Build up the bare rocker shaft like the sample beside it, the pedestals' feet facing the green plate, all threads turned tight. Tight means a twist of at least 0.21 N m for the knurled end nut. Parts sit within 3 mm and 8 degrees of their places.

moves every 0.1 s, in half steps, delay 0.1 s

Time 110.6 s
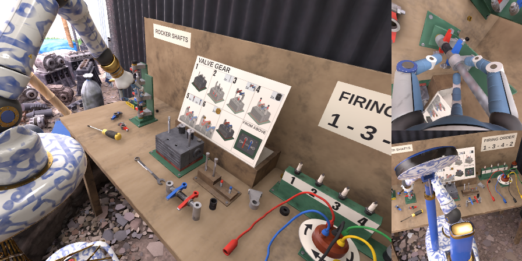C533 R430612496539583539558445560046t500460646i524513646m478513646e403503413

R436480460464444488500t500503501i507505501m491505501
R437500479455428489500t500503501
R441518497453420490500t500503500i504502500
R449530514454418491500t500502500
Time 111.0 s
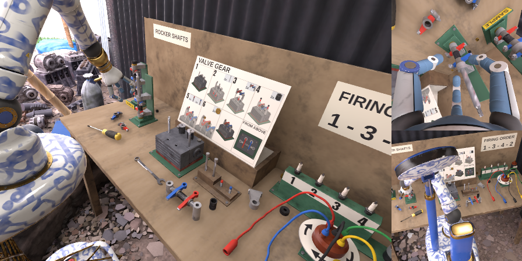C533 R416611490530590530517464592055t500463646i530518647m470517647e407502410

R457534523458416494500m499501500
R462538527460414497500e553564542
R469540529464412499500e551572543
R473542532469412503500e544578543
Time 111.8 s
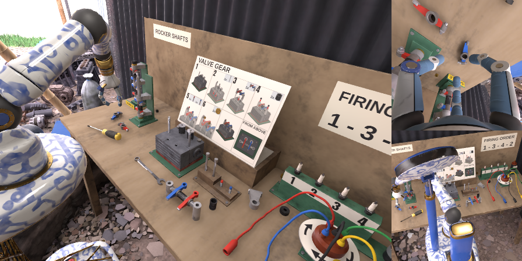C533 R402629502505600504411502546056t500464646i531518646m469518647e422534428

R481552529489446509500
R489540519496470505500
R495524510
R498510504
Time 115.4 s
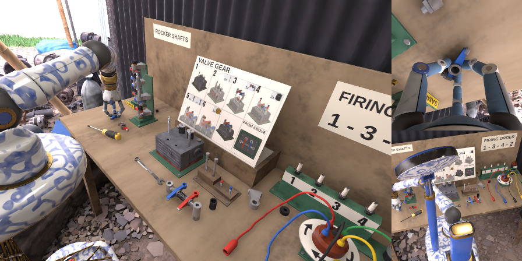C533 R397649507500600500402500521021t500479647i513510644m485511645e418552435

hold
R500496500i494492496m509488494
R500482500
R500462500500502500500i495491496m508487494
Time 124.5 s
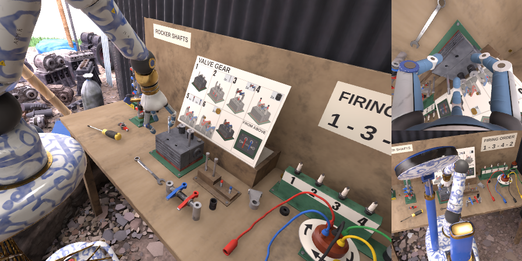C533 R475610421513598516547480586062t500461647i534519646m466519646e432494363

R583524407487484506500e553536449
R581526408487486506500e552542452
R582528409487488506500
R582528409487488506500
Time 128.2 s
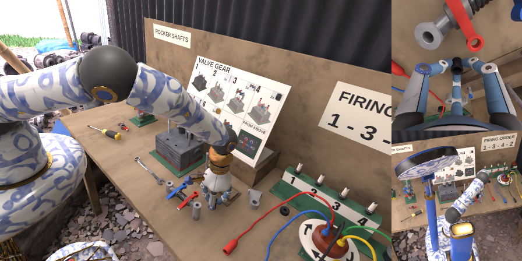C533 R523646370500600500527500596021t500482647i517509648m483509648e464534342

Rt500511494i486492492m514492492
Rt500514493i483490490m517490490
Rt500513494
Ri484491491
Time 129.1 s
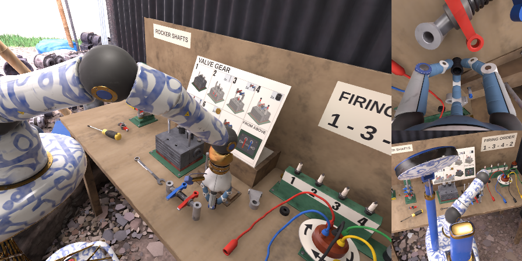C533 R523643370500600500527500596019t500483646i515509646m485509646e463531342

R470408546
R455404567e464430521
R446412582
R440422591
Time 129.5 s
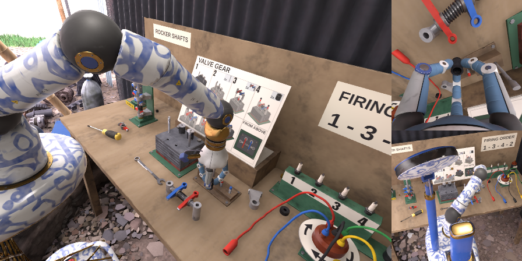C533 R516625380501600500527500596019t500483646i515509646m485509646e455516347

R437428598501502502500
R432436598501508502500
R433440600501512502500
R433442603501514502500
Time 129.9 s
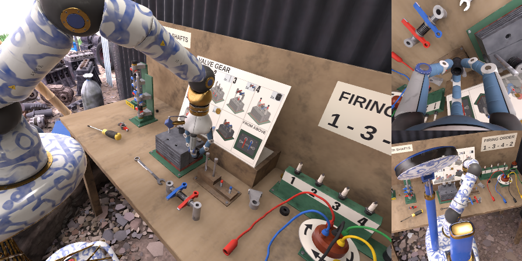C533 R502611400501600500530500595019t500483646i515509646m485509646e447505357

R431444604501516502500e469474544
R430448602501518502500
R430450602501518502500
R431452604501518502500
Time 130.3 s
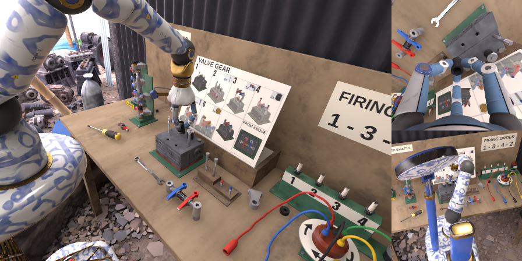C533 R488599422501600500542500591019t500483646i515509646m485509646e439500367

R429452605501518502500
R429454605501520502500
R429456605501520502500
R429458605501518502500
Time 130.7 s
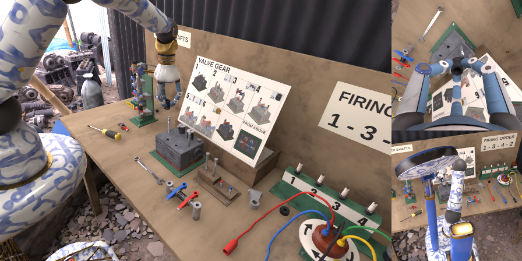C533 R472589444500600500554500584019t500483646i515509646m485509646e434499379

R429460605501518502500e490514559
R429462605501518502500
R429464605500516500500
R428464606500514500500
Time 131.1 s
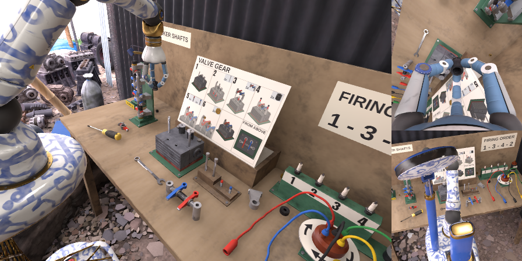C533 R457581466499600500565501576019t500483646i515509646m485509646e431502393

R427466609502512499500
R429472608503508501500
R429480605
R440498588
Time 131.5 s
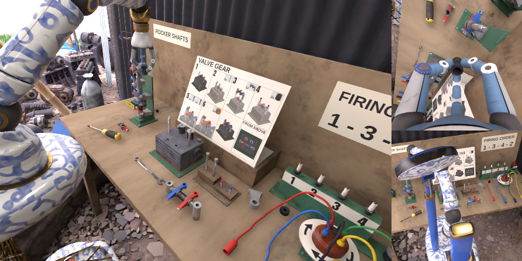C533 R442574488499600500570501571019t500483646i515509646m485509646e424512411

R454514565
R478518536502500499500
R493514512
hold
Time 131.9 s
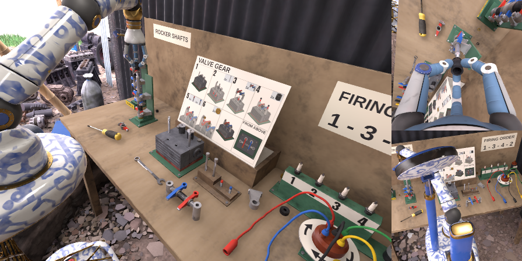C533 R434577500500600500570500571019t500483646i515509646m485509646e420519420

R502500499
hold
hold
hold
R499508498
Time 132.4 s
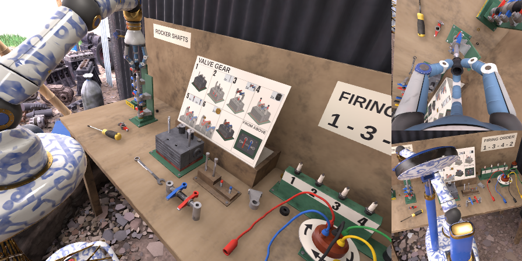C533 R434577500500600500570500571019t500483646i515509646m485509646e421519420

R499518498502502499500
R502526499
R502528499
R500530500
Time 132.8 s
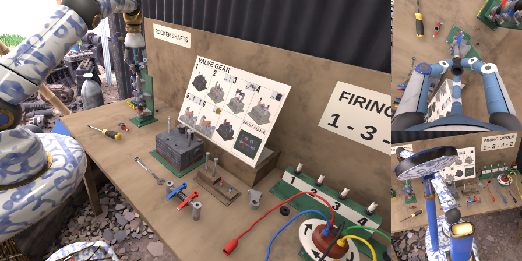C533 R434581500500600501571499570019t500483646i515509646m485509646e421518419

R498532501e511508502
R500548500e514512503
R502566499e515514505
R500572500500500500500
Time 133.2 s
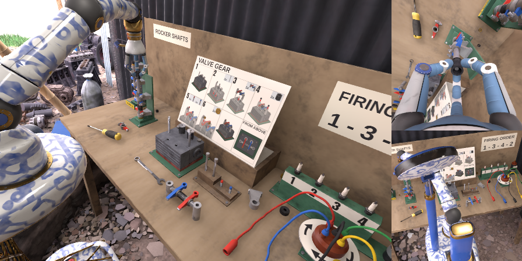C533 R434590500500600501571499570019t500483646i515509646m485509646e424521419

R500568500
R500554500
R500536500
R500518500
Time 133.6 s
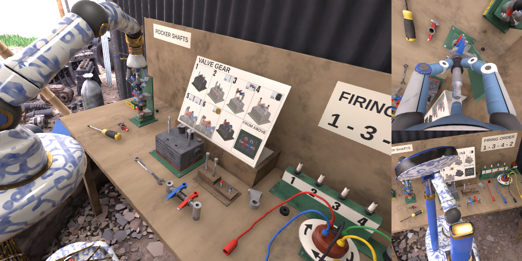C533 R434603500500600501571500570019t500483646i515509646m485509646e425524421

R500508500
R500504500
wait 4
Rt500506498i492495496m508495496
Rt500501500i499500500m501500500
Rt500499500i501501500m499500500
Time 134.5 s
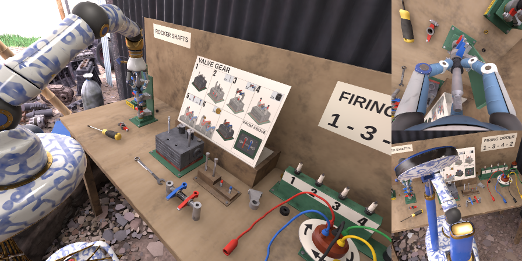C533 R434605500500600501571499570019t500483646i516509646m484509646e425524421

R500500500t500499500i501501500m499501500
R499480498t500498499i502501499m499501499
R499458498t500498500i502501500m498501500
R500438500t500491500i507504500m493504500
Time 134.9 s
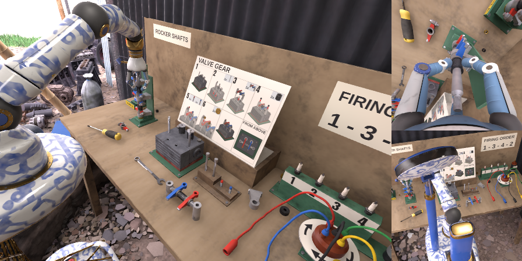C533 R434603500500600501571499570024t500480646i518510646m483510646e425523420

R500426500t500486500i511506500m488507500
R499418498i510506500m490506500
R497418495500494500500
R478432476500466500500t500498500
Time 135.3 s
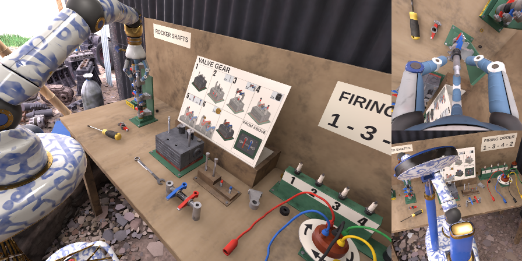C533 R434587500500600501571499571048t500467646i528516646m472516646e422518418

R456452454497436499500e501448454
R446472442497418499500e507446444
R449494443499410498500e508456445
R456520450500406500500e512470456
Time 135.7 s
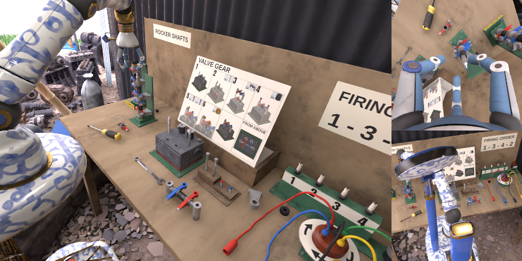C533 R425578491501600501531499595051t500466646i529517646m471517646e423507407

R463538457498406501500e518486469
R475552469497408499500e525502484
R483560478497408499500
R489562483498406501500
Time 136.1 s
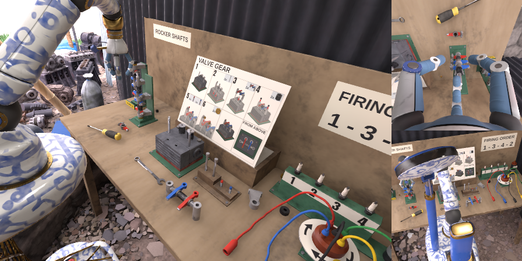C533 R418587482501600501463500593051t500466646i529517646m471517646e427507403

R492562488498406501500
R494564490500408500500
R495566492500408500500
R496566493500408500500e538544511
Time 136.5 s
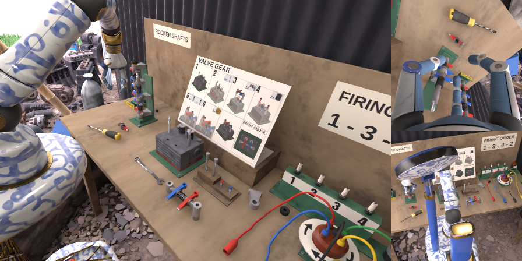C533 R417600480500600500413500549051t500466646i529517646m471517646e434513404

R497566495500406500500e536548512
R498570497500406500500e533550514
R498572497500408500500e529552515
R498578497500408500500e527556516
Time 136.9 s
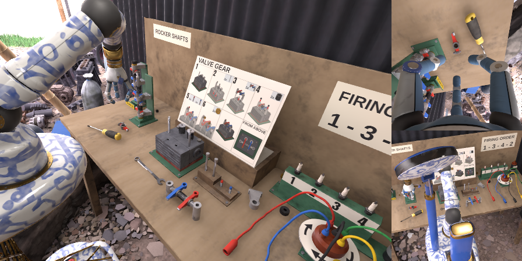C533 R416615479500600500402500483051t500466646i529517646m471517646e441524408

R498584497502412499500e525560517
R498584497502432499500e519556519
R499576498502456499500e512550519
R499552498500480500500
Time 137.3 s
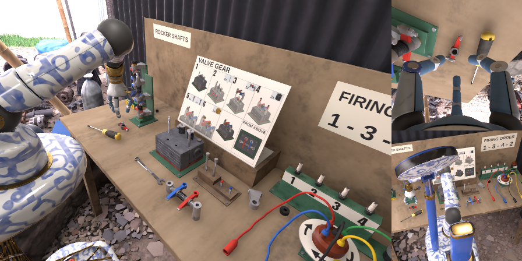C533 R416632478500600500426500433051t500466646i529517646m471517646e445536411

R500528500500494500500
R502510499
hold
hold
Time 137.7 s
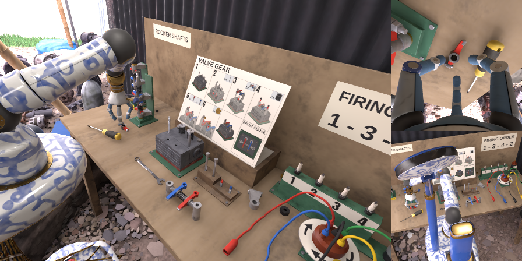C533 R416638478500600500430500429051t500466646i529517646m471517646e446538412

hold
hold
R500518500
R500536500500502500500
R501544502
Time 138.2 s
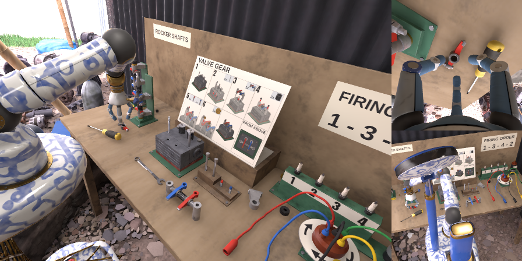C533 R416640478500600500430500429051t500466646i529517646m471517646e446540413

R502540499
R500530500
R500518500
R500508500
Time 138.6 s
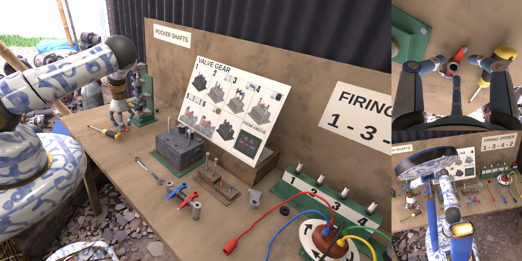C533 R416648479500600500429500430051t500466646i529517646m471517646e445544415

hold
hold
Rt500502500i498499500m502499500
Rt500504500i496498500m504498500
Rt500504500
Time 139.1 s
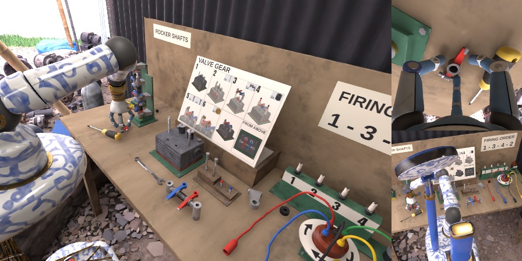C533 R416649479500600500429500430048t500468646i528516646m472516646e445544415

Rt500504500i496498500m504498500
Rt500504500i496498500m504498500
Rt500504500i496498500m504498500
Rt500504500i496497500m504498500
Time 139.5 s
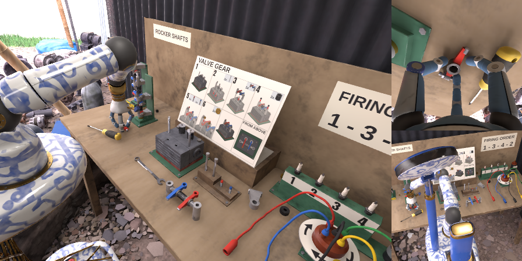C533 R416649479500600500429500430038t500473646i523514646m477514646e445544415

Rt500504500i496497500m504498500
Rt500504500i496497500m504497500
Rt500504500i496498500m504497500
Rt500505500i496498500m504497500
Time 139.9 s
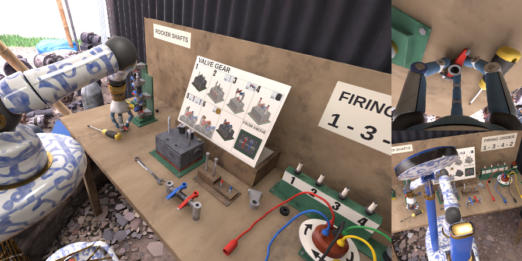C533 R416649479500600500429500430029t500477647i519511647m481511647e445544415

Rt500501500i499499500m501499500
Rt500506498i494496497m506496497
Rt500511495i488492493m512492493
Rt500514493i486490491m515490491
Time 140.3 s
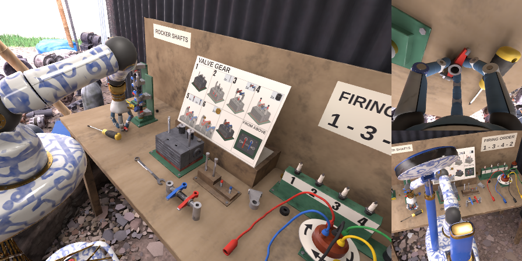C533 R416649479500600500429500430023t500478647i514510645m485511646e445544415

Ri490492494
Ri492492495m511490493
Rm510489494
hold
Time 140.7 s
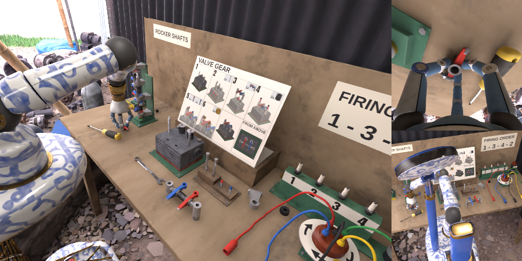C533 R416649479500600500429500430021t500478646i513509644m486511645e445544415

R500496500
R500480500i493492496m510489493
R500458500500504500500
R500428500500524500500i493491496m509488493
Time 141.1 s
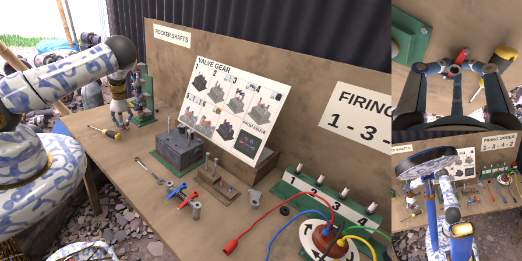C533 R416645479500600500428500430021t500478646i514509644m486510645e445541414

R501406502500548500500e493442478
R503402505500572500500e489442479
R505412504500588500500
R506422506500594500500i494492496m508488494
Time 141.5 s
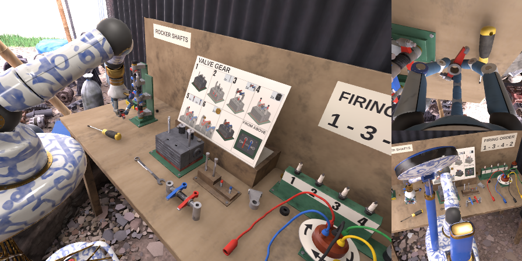C533 R417625479500600500404500471021t500478646i514508645m485510645e443528410

R507426507498596501500
R506430510499598503500
R508434509500596500500e473460491
R509436511500596500500
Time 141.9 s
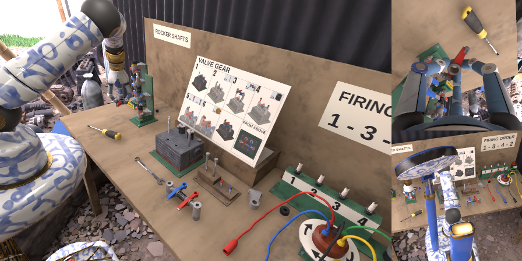C533 R418611481500600500409500541021t500477646i514508645m485509645e437518407

R510436512500596500500i495492496m508488494
R512438516500596500500
R514438517501596502500
R516438518501596502500t500515493i496492497m507488495
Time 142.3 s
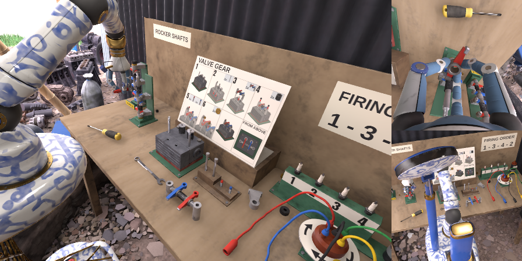C533 R421598484500600500457500590021t500477646i514508644m485509645e430511406

R517438520500596500500e475488506
R521436525498596501500
R527438530498596501500
R535438539500596500500i497492497m507487494
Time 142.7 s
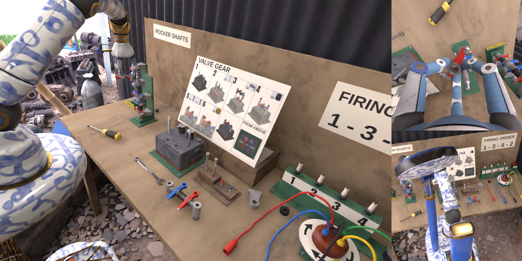C533 R425584489499600500526500597022t500477646i514508645m485509645e424510409

R539446546502592499500
R540474548502564499500
R535504544500534500500
R523516528i498492498
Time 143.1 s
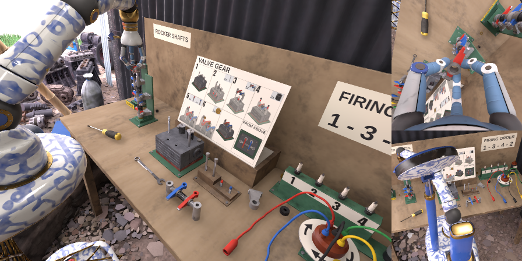C533 R433578499499600500568501573022t500477647i514508645m485509645e421518419

R509512511
hold
R499500498502500499500
hold
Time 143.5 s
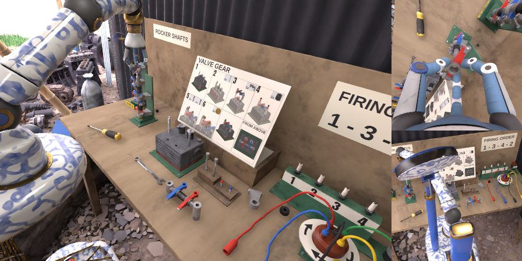C533 R434580500500600500569500573022t500477647i514508645m485509645e421520420

R502498499
Rt500516493m506488495
hold
hold
R501506502499502503500
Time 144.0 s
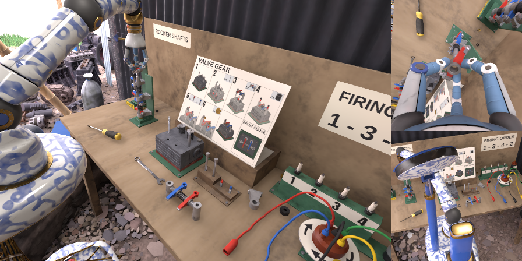C533 R434580500500600500569500573022t500477647i514508645m485509645e421520420

R503514505498504508500
R505522504500504507500
R504526502
R500524500
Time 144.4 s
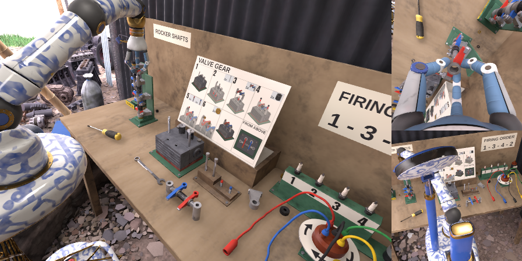C533 R435584501496600500570503571022t500477647i514508645m485509645e423522421

R498526501
R500528500
R502532499
R500540500
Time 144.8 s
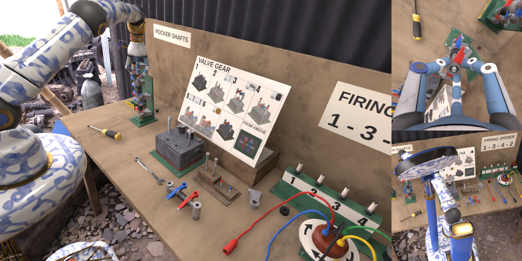C533 R435590501496600500570503571022t500477647i514508645m485509645e424523421

R500546500
R500538500
R500528500
R500516500
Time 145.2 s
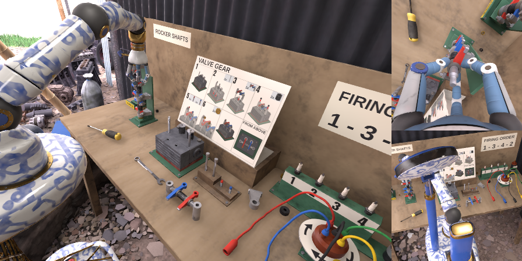C533 R435599501496600500570503571022t500477647i514508645m485509645e425525421

R500508500
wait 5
Rt500509497i499496499m503494498
Rt500500501i499500500m501500500
Rt500499500i501500500m499500500
R500500500t500499499i502501500m498501500
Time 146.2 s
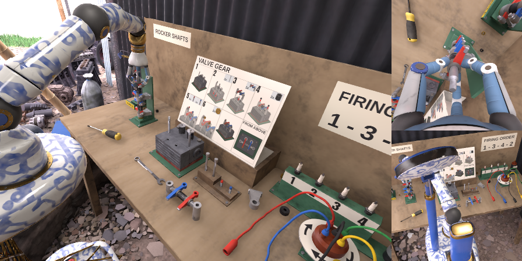C533 R435600501496600500570503571024t500475648i515508645m485510645e425525422

R500480500t500499499i503501500m497501500e503498498
R499458498t500498499i503501500m497501500
R501438497t500492500i510506501m491505501
R498428497t500493500i510506501m491505501
